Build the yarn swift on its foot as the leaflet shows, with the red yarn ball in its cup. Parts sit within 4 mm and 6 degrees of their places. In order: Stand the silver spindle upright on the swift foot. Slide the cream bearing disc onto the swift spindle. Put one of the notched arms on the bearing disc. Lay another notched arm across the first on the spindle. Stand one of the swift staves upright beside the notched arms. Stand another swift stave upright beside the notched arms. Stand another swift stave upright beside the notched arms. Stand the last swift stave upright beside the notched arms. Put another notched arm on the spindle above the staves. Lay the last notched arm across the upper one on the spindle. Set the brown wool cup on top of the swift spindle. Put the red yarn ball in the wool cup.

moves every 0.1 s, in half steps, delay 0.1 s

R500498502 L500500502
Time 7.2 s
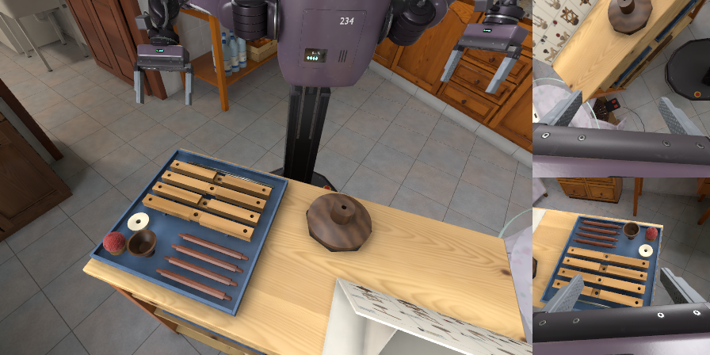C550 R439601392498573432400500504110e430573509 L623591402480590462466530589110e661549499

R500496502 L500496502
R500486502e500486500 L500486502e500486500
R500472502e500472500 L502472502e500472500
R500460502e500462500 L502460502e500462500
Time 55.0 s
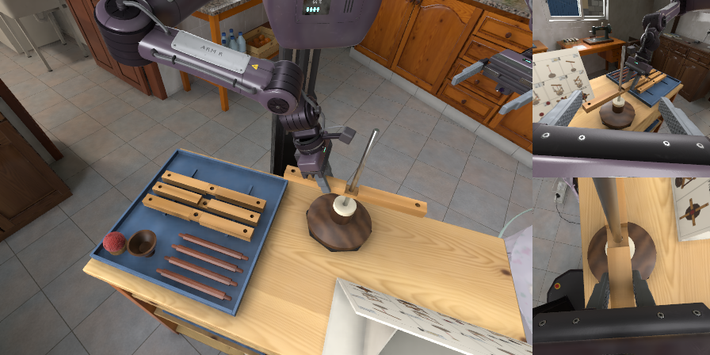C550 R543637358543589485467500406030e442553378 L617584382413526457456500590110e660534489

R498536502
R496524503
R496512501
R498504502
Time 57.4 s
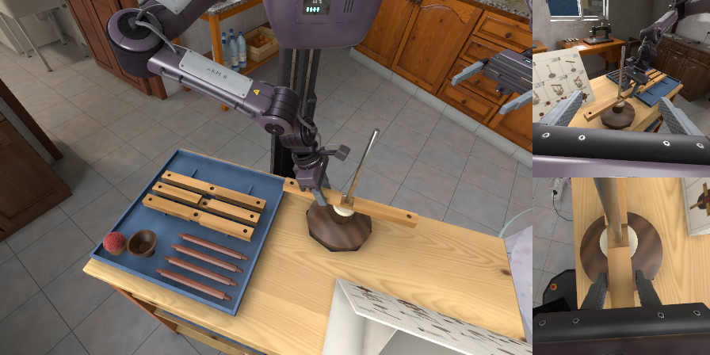C550 R543647358543589485467500406040e443558378 L617584382413526457456500590110e660534489

R489472504e492480500
R483462508
R468452511
R450448514
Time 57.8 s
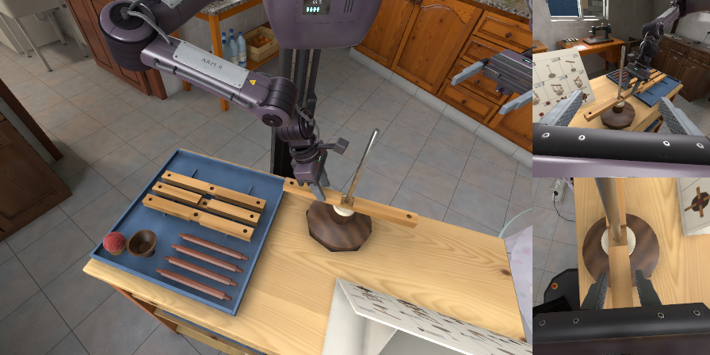C550 R541642358543589485467499406040e441554379 L617584382413526457456500590110e660534489

R426452519502500502500
R407464525
R393482528
R382498530500500502500
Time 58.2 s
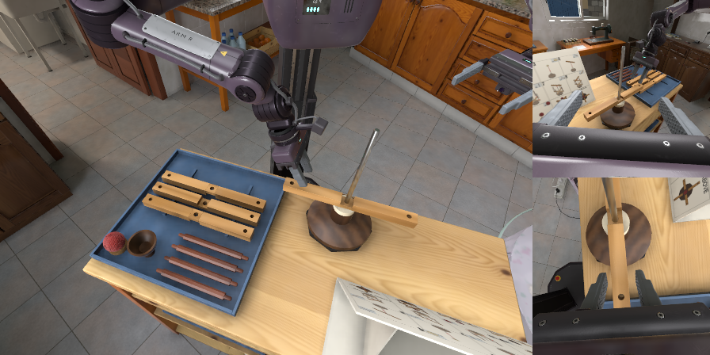C550 R523631363542590485467500406040e421547395 L617584382413525457456500590110e660534489

R380514531
R380524531500498502500
R381532529
R383536528503500504500
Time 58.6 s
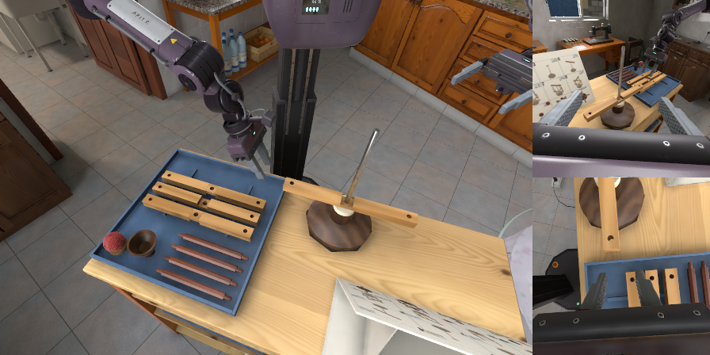C550 R499634368541590486467500405040e410544414 L616584382413526457456500590110e660534488

R384542530
R386544530500500502500
R386546530500500502500e494486560
R390546529500500502500e498492547 Le501494496
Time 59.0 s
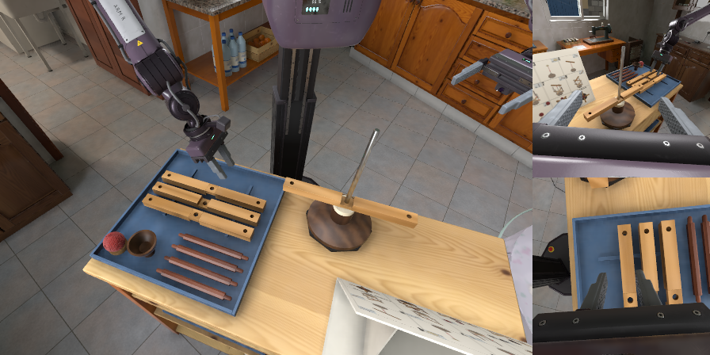C550 R473643374540591486467500405040e406540433 L616584382413526457456500590110e660534488

R405540524500500502500e500496531
R424534518
R448526515500500502500
R469514508
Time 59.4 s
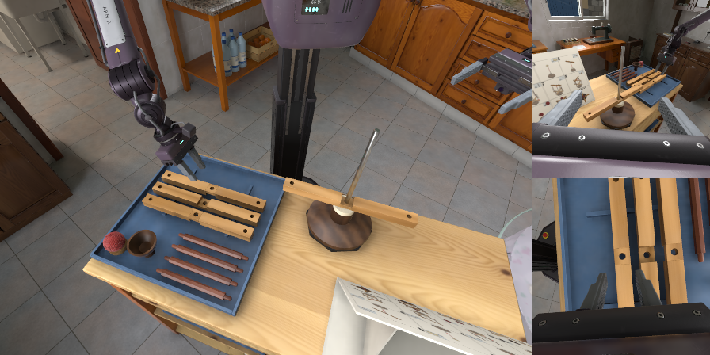C550 R452652379539591487468500405040e405538441 L616584382413526457456500590110e660534488

R485506505
hold
hold
hold
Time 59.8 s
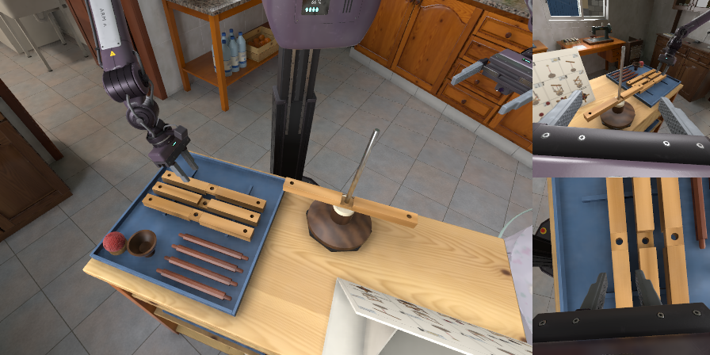C550 R448654380538592487468500405040e405538441 L616584382413526457456500590110e660534488

hold
hold
R502498502
R502500502
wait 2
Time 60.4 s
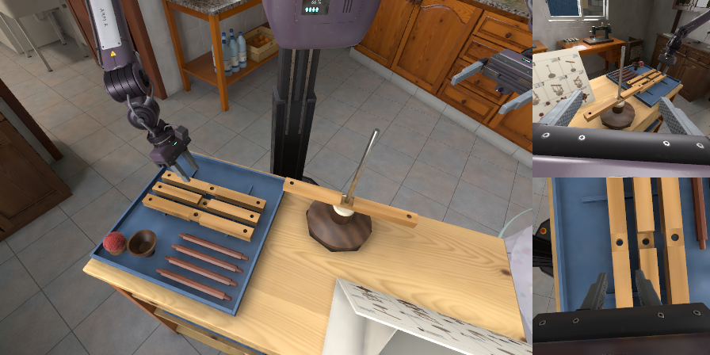C550 R448654380538592487468500405040e405538441 L616584382413526457456500590110e660534488

R500498502
hold
R500506502500500500497
R500520502
R500534502
R500546502
